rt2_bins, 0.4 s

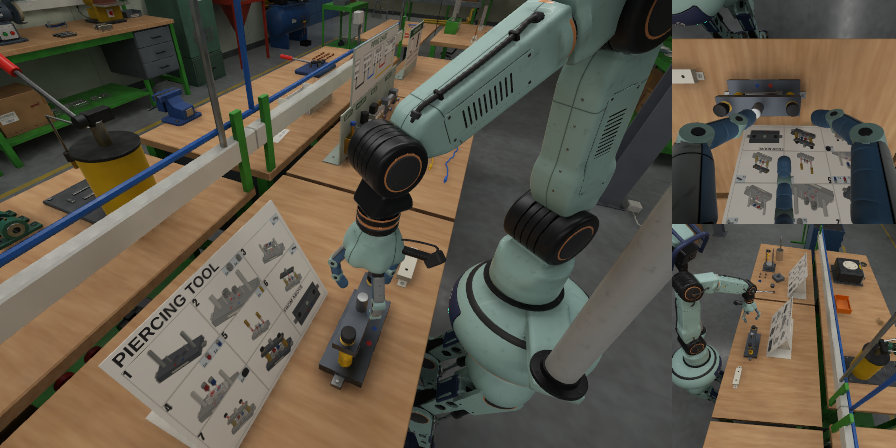R 275 264 264, -2 1 -100, 53 85 0, 71, tips 0 -44 147, 37 21 147, -37 22 147. Base. Camera 219 599 704, 25 -71 -66, -93 -37 4

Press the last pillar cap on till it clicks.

0 126 126 134 128 128 128 112 128 128 128 128 128 128 128 128 128 128 128 128
